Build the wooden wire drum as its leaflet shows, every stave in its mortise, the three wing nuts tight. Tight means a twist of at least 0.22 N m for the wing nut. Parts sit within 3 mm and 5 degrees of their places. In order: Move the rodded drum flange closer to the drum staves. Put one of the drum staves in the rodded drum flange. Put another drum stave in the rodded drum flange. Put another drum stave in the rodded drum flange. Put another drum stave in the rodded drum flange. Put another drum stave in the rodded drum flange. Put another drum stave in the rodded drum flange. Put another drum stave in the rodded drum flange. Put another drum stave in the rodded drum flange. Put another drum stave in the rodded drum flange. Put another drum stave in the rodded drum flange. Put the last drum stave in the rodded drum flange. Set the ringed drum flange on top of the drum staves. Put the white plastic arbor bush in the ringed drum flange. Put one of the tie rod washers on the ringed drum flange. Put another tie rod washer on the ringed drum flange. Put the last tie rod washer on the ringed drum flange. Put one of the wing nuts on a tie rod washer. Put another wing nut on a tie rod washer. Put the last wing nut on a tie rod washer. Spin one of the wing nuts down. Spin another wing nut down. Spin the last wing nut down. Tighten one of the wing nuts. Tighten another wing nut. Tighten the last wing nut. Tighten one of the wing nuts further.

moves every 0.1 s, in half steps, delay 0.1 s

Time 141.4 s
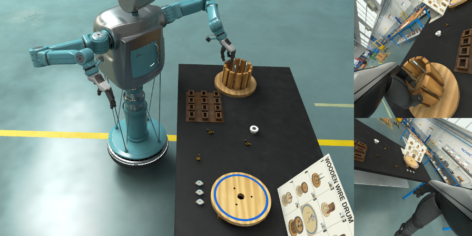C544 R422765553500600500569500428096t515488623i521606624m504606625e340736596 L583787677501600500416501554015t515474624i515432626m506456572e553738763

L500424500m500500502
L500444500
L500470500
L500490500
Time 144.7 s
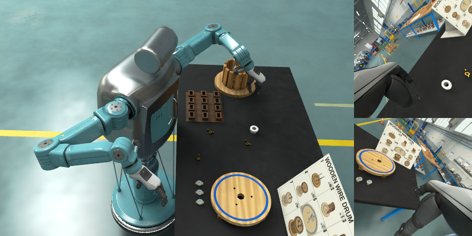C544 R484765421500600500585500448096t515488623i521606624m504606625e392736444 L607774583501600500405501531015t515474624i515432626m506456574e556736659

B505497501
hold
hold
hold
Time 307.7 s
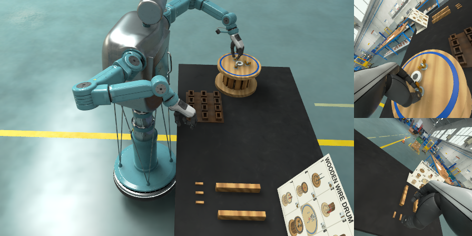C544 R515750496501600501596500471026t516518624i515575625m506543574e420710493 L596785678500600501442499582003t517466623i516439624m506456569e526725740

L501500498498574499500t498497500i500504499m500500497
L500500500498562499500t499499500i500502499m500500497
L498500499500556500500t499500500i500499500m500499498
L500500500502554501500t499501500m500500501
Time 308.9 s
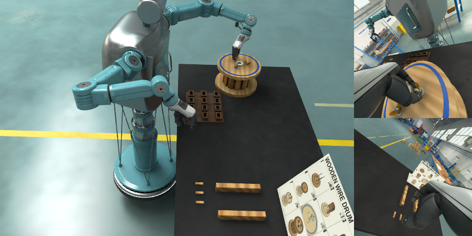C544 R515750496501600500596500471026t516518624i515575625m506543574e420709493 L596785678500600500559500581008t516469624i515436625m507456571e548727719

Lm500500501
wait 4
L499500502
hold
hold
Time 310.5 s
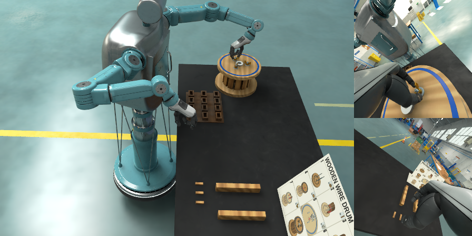C544 R515750496501600500596500471026t516518624i515575625m506543574e420709493 L596785678500600500598500522010t516471624i515436625m507456572e556727702

L500500500501586498500e511486471
L500500500501582498500
L500500500502552501500
L500500500
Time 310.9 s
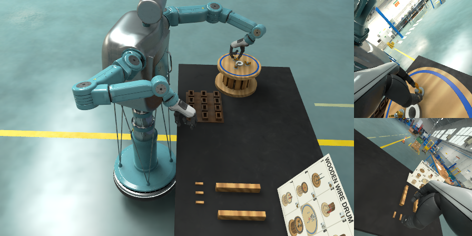C544 R515750496501600501596500471026t515518624i515575625m506543574e420709493 L596785678500600500595500469010t516471624i515435625m507456572e558725698

L500500500500502500500
hold
hold
L500500500500468500500t499500500i500499500m499500501
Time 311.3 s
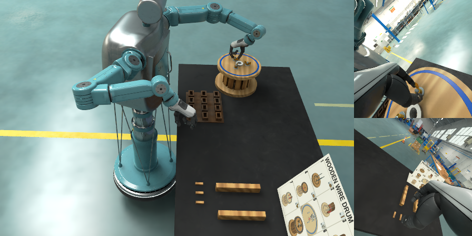C544 R515750496501600501596500471026t515518624i515575625m506543574e420709493 L596785678500600500595500468010t516471624i515435625m507456572e558725698

L500496500500436500500t499501500i500498500e495502511
L499478497500434500500t499503500i500497500m500500501
L500460486500450500500i500497500m500500501
L495468447500460500500
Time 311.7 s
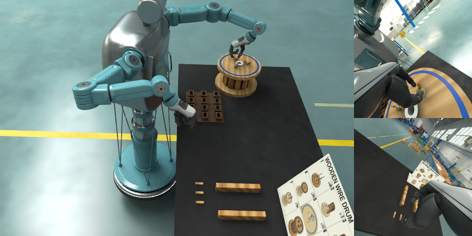C544 R515750496501600500596500471026t515518624i515575625m506543574e420709493 L595781677500600500600500509014t515474624i515433625m506456574e557724700

L494486419500456500500t500501500
L495498436498432499500e494502522
L499500476498408499500e474498564
L499500502498394499500e460496591
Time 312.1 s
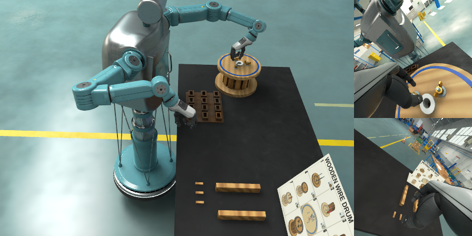C544 R515750496500600501596500471026t515518624i515575625m506543574e420709493 L595779665501600501585499553015t515474624i515432625m506456574e555724705

L500500504497392501500
L500500500497390501500
L500500500498390499500
L499500502498390499500
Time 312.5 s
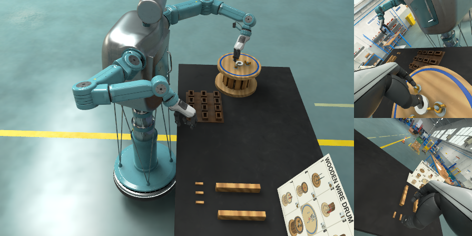C544 R515750496501600501596500471026t515518624i515575625m506543574e420709493 L595779665500600501522499597015t515474624i515432625m506456574e544724724

L499502497498398499500e441488562
L496508469498434499500
L494518445
L495528455498496499500
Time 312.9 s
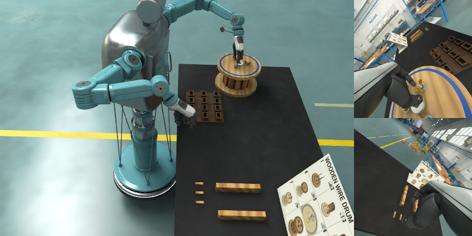C544 R515750496501600501596500471026t515518624i515575625m506543574e419709493 L594780659500600501474499597015t515474624i515432625m506456574e538722730

L499530483
L500520500
hold
hold
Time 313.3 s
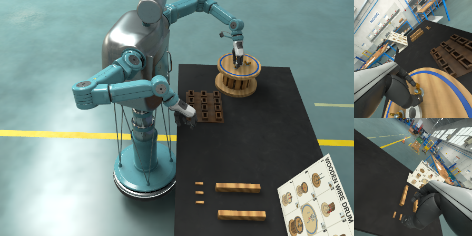C544 R515750496501600500596500471026t516518624i515575625m506543574e420709493 L594785657500600500474500597015t515474624i515432625m506456574e539724729

hold
hold
L502500501500514500500
L504500500500530500500t500495499i500503499m500500499
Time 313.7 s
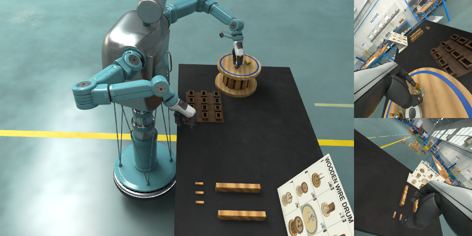C544 R515750496501600501596500471026t515518624i515575625m506543574e420709493 L594785657500600500475500597015t515474624i515432625m506456574e539724729

L506500499500544500500t500498500i499501500m500500501
L503500499500554500500i500499500m500500501e530504467
L500500500500570500500t500496499i500503499m500500499
L500500500500584500500t500492498i501508498m500500497
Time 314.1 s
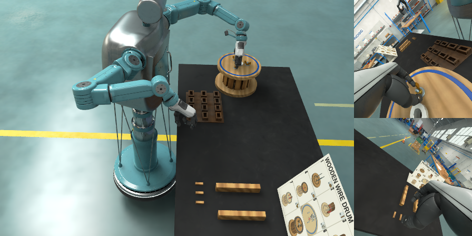C544 R515750496501600500596500471026t515518624i515575625m506543574e420709493 L594785657500600500509500600012t516472624i515433625m506456575e543725725

L501500498500590500500t500491498i501509499
L501500498502590501500m500500497e547502416
L499498497503578499500t500493498i501505499m500500497
L499498497503564499500t499495499m500500497
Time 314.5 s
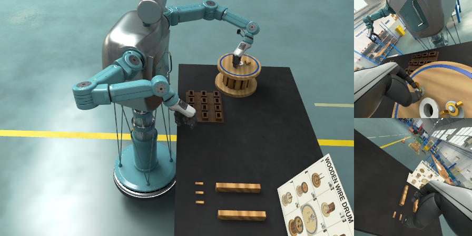C544 R515750496501600500596500471026t516518624i515575625m506543574e420709493 L594785657500600499570500571003t517466623i516440624m506456570e554727707

L500500500500556500500t499497500i500501500m500500497
L500500500502554501500t498499500i499499500m500500497
L500500500503552499500t498501501i499499501
L500500500503552499500i500499501
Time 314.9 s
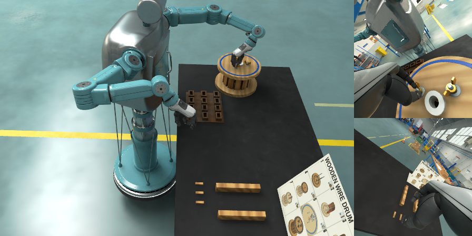C544 R515750496501600500596500471026t516518624i515575625m506543574e420709493 L594785657500600499590501543002t517465623i516440624m506456567e558728699

L500500500501554498500t499501501i500499501m500500502e512492458
L501500498501554498500t499502500i500499500m500500503
L501500498501552498500m500500503
L500500500502550501500i500499500m500500503
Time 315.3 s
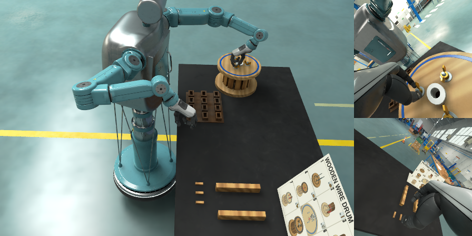C544 R515750496501600500596500471026t516518624i515575625m506543574e420709493 L594785657500600499600500502005t517467624i516437625m507456569e560726688

L500500500502532501500t497501500
Lt498503500i500499500m500500502
L500500500501502498500
Lm500500501
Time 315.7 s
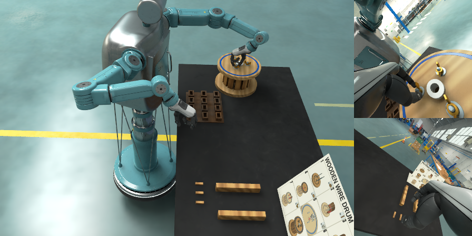C544 R515750496501600500596500471026t516518624i515575625m506543574e420709493 L594785657499600500599501488007t517469624i516436625m507457571e561726686

Lm500500501
L500502500500508500500
L500502500500522500500
L497502501500534500500
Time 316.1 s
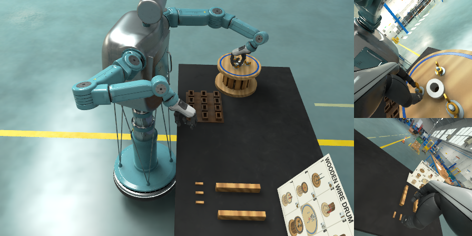C544 R515750496501600500596500471026t515518624i515575625m506543574e420709493 L594785657500600500599500483009t517470624i516436625m507457572e561726686

L498500499500544500500e501488491
L500500500500556500500
L500500500500572500500e501476491
L498500499500564500500t499499500i500501500e499488502
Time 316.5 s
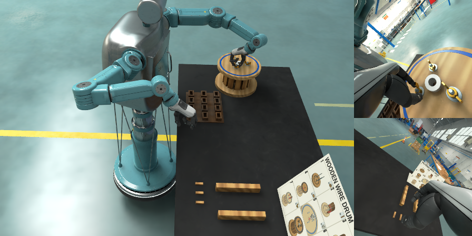C544 R515750496501600500596500471026t516518624i515575625m506543574e420709493 L594785657500600500583500444009t517471624i515435625m507457572e561723684

L498500499500534500500
Lm500500499
hold
Lt498500500
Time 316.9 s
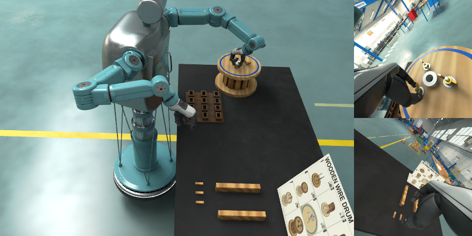C544 R515750496501600501596500471026t516518624i515575625m506543574e420709493 L594785657500600500573500432009t517470624i515436625m507457572e561723684

L500500500500494500500
L500502500500466500500t499501500i500499500m500500501e500500496
L500498500500440500500t499503500i500497500m500500502e500496496
L502482501500438500500t499504500i500496500
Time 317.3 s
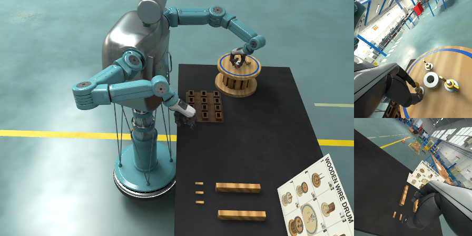C544 R515750496501600500596500471026t516518624i515575625m506543574e420709493 L594785657500600500583500444010t516471624i516436625m507457572e561723684

L502468501500446500500m499500502
L500476500500434500500
L500490500500414500500m500500501e494502536
L499500502500402500500e492502554
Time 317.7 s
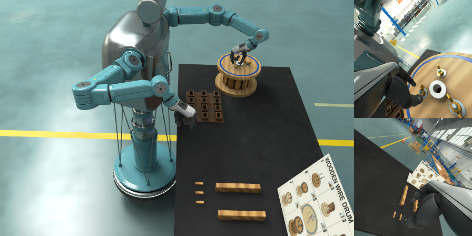C544 R515750496501600501596500471026t515518624i515575625m506543574e420709493 L594780657500600500600500497015t515475624i516432625m506457574e560723688

L501500503500400500500
L500500500500400500500
L500500500497400501500
L499500502497400501500
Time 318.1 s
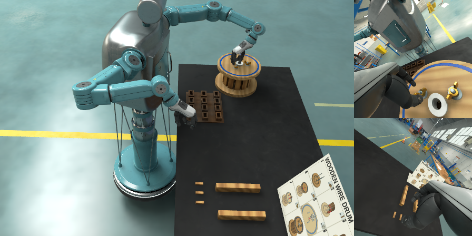C544 R515750496501600501596500471026t515518624i515575625m506543574e420709493 L594780657500600501577499564015t515475624i516432625m506457574e556723704

L499500502498400499500
L498500499498400499500e448492588
L498500499498400499500
L500500500498400499500
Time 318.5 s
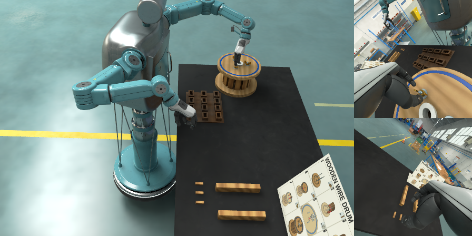C544 R515750496501600501596500471026t515518624i515575625m506543574e420709493 L594780657500600501515499599015t515475624i516432625m506457574e545722722

L500500500498402499500e448480557
L498498499498410499500
L498498499498418499500
L498502499498422499500
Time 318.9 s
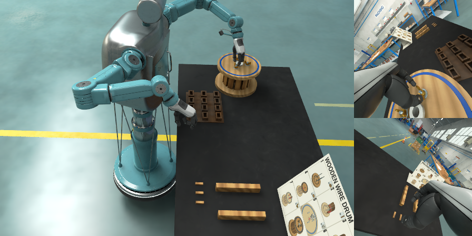C544 R515750496501600501596500471026t516518624i515575625m506543574e419708493 L594780658500600501451499587015t515475624i516432625m506457574e537719731

L498502499500422500500
L498500499500424500500e499518502
L501502498498434499500
L501512503498448499500e505524496
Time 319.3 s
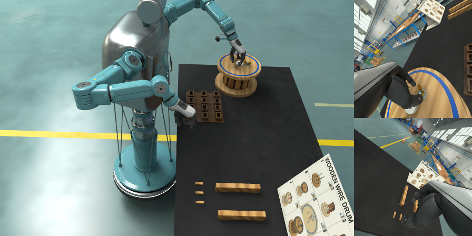C544 R515750496500600501596500471026t516518624i515575625m506543574e420710493 L594781657499600500414499551015t515475624i516432625m506457574e536721732

L500516500498470499500
L497524501500488500500
L500520500
hold
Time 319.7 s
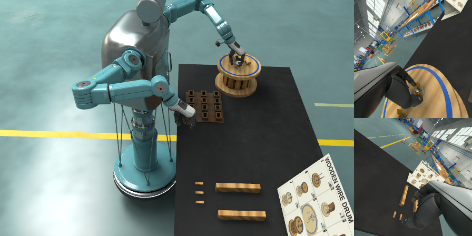C544 R515750496501600501596500471026t515518624i515575625m506543574e419708493 L594784658500600500408500539015t515475624i516432625m506457574e537723731

hold
hold
L502498501500514500500t500497500i500503500
L503500502500530500500i500503499m500500499
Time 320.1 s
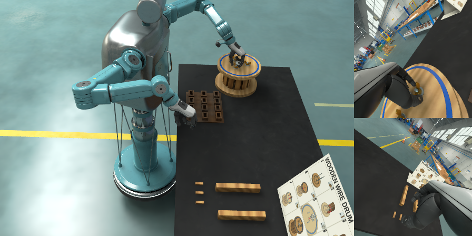C544 R515750496501600501596500471026t516518624i515575625m506543574e419708493 L594785658500600500409500542014t515474624i516433625m506457574e537723731

L502500501500542500500t500499500i500501500m499500500
L500500500500550500500t500499500i500501500
L500500500500562500500t500495499i500505499m500500498
L502500501500572500500t499500500i499500500m501500500
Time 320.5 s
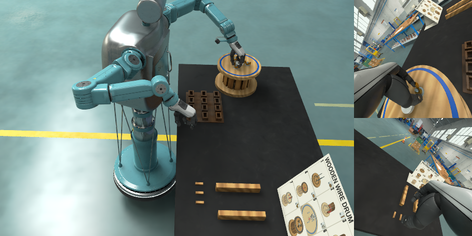C544 R515750496501600501596500471026t516518624i515575625m506543574e419708493 L594785658500600500430500572011t516471624i516434625m506457574e536723732

L502500501500580500500t500496499i500504499
L500500500500584500500t500493498i501507498m500500497
L500500500500586500500t500491498i502509498
L499500497500588500500e541510457
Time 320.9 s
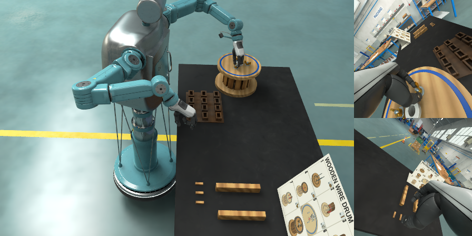C544 R515750496501600500596500471026t516518624i515575625m506543574e419708493 L594785658500600501481499598004t517467623i516438624m506457571e540725728

L498500499500590500500i501505499m500500497
L498498499500590500500t499500500i500502500m500500497
L498500499500588500500t498502501i499500500m500500497
L498500499500588500500m500499498e546502422
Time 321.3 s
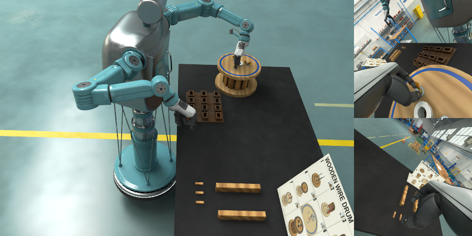C544 R515750496501600500596500471026t515518624i515575625m506543574e420709493 L594785658500600500536500593003t518466623i516438625m506457568e547727720

L497500501500580500500t497502500m500499500
L499500502502566501500i500499500m500500501
L499500502503556499500t497502500m500500502
L498500503503554499500m500501503
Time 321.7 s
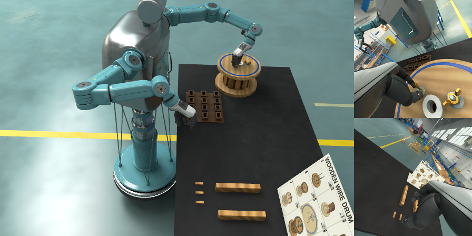C544 R515750496500600501596500471026t515518624i515575625m506543574e420709493 L595784657500600499581500559006t522468623i515436625m507456568e556728702

L497500505503544499500t493503501
L497502505502532501500m500500502
L499500502500498500500m500500502
Li500501500
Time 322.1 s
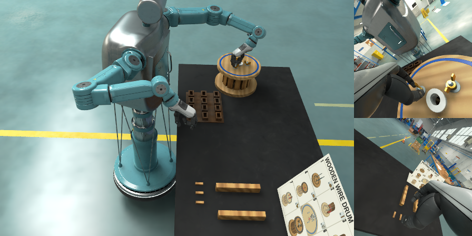C544 R515750496501600501596500471026t515518624i515575625m506543574e420709493 L594784657500600499590501544006t525467624i515436625m507457571e558728697

hold
hold
hold
L500500500500520500500
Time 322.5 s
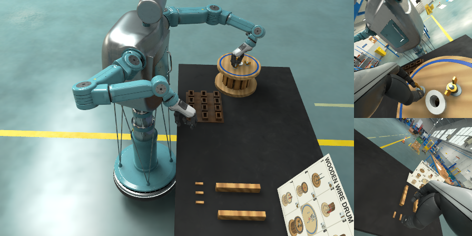C544 R515750496501600501596500471026t515518624i515575625m506543574e420709493 L594784657500600499588500547006t524468624i515436625m507457571e558728699

L500500500501538498500m500500501
L500500500503546499500i500501500
L500500500503546499500
L501500503500546500500
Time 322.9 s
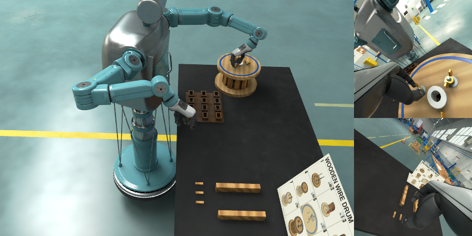C544 R515750496501600501596500471026t515518624i515575625m506543574e420709493 L594784657500600500598500521006t528467624i515434626m507457572e559728692

L501500503500546500500
L501502503500536500500e504490479
L502502501500526500500
L501502503500520500500i500501500
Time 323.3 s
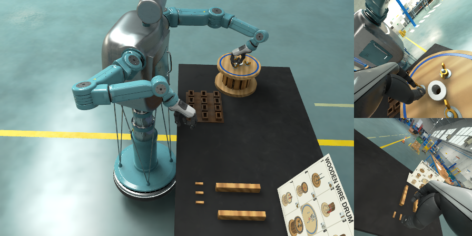C544 R515750496501600501596500471026t515518624i515575625m506543574e419709493 L594784657500600499600500498005t530466623i515435626m507457572e560727687

L501502503501520498500
L501502506501520498500
L501500503500498500500
hold
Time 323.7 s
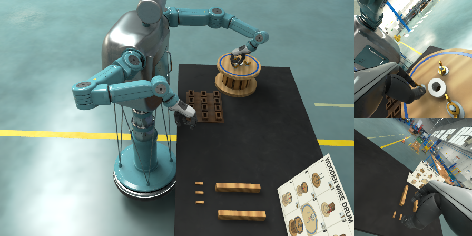C544 R515750496501600501596500471026t516518624i515575625m506543574e420709493 L594784656500600499599500490004t531465623i515435626m507457572e560727686

hold
hold
hold
L500502500500472500500t489505501
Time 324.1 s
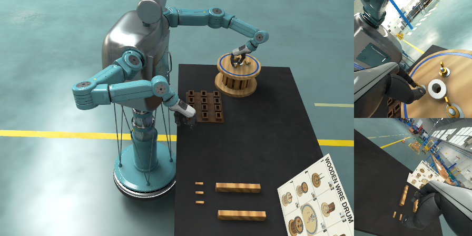C544 R515750496501600501596500471026t516518624i515575625m506543574e420709493 L594784657500600499600500495005t530466623i515435626m507457572e560727687

L501498503501440498500t489506501i500500499m499499501
L500480507500438500500t490507501i500498500
L503464518500452500500t491506501i500496500m500500502
L505470553500460500500t493504500e484482560
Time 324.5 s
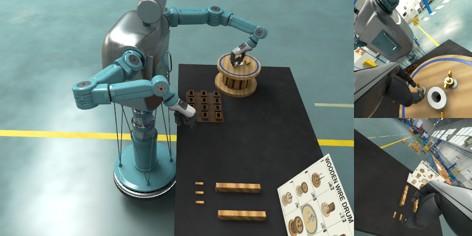C544 R515750496501600501596500471026t515518624i515575625m506543574e419709493 L594780659500600500594500534013t519473624i515433625m506456573e558727696

L505488583500456500500t496502500m500500501e473488578
L504500566500436500500e465498584
L502502527498412499500e458502587
L501500503500400500500e448500588
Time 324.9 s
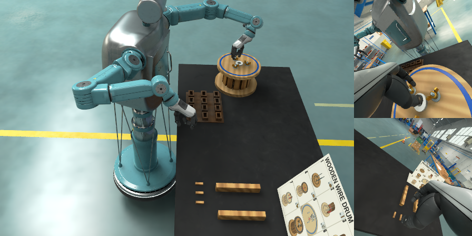C544 R515750496501600501596500471026t516518624i515575625m506543574e419709493 L595779670501600500569499572016t515475624i515432625m506456574e551725713

L498498499499396502500
L498500499497396501500
L500500500498398499500
L500500500498400499500
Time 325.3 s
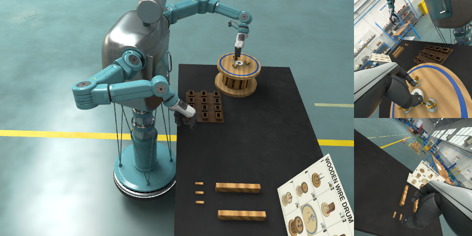C544 R515750496501600501596500471026t516518624i515575625m506543574e419709493 L595779670500600501511499599016t515475624i515432625m506456574e542725726

L500498500498402499500e442484551
L501498498498406499500
L499500497498412499500
L499500497498416499500
